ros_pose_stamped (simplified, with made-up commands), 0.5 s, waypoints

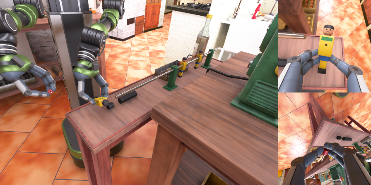R 463 -244 142, 31 53 -79, -65 73 23, 4, tips 0 -11 145, 12 7 145, -12 14 147. L 532 -97 96, 56 7 -83, 14 -99 1, 19, tips 0 17 143, 12 -21 147, -12 -16 145. Base. Camera 983 -238 466, -65 48 -58, 55 83 6
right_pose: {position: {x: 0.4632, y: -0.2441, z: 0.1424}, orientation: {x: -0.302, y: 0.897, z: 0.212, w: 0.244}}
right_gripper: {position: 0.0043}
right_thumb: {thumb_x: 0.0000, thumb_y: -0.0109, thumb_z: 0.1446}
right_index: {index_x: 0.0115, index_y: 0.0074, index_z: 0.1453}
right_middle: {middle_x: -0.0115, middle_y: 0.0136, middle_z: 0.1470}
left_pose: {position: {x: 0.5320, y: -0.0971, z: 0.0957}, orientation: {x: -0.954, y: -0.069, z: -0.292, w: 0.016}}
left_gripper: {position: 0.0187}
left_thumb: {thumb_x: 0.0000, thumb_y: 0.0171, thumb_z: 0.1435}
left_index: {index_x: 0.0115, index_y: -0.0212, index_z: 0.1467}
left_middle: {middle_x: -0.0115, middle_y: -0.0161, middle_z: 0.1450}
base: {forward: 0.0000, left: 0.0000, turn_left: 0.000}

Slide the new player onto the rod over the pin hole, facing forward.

right_pose: {position: {x: 0.4635, y: -0.2434, z: 0.1424}, orientation: {x: -0.302, y: 0.898, z: 0.212, w: 0.240}}
right_gripper: {position: 0.0000}
right_thumb: {thumb_x: 0.0000, thumb_y: -0.0078, thumb_z: 0.1439}
right_index: {index_x: 0.0115, index_y: 0.0077, index_z: 0.1454}
right_middle: {middle_x: -0.0115, middle_y: 0.0074, middle_z: 0.1448}
left_pose: {position: {x: 0.5428, y: -0.0697, z: 0.0957}, orientation: {x: -0.933, y: -0.082, z: -0.348, w: 0.032}}
left_gripper: {position: 0.0042}
left_thumb: {thumb_x: 0.0000, thumb_y: -0.0065, thumb_z: 0.1327}
left_index: {index_x: 0.0115, index_y: 0.0037, index_z: 0.1368}
left_middle: {middle_x: -0.0115, middle_y: 0.0007, middle_z: 0.1380}
base: {forward: 0.0001, left: -0.0001, turn_left: 0.000}
